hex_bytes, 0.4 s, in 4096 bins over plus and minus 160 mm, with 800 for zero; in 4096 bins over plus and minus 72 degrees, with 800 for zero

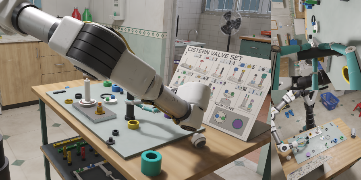R 4 350 948, -63 32 70, -19 82 -54, 29, tips 0 -21 198, 14 6 198, -25 11 200. Base. Camera 1240, 1 31 95, 100 -3 0

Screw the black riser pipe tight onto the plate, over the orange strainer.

7FC7F9805800800800CFE8007B580E85D80C812756848829800800800
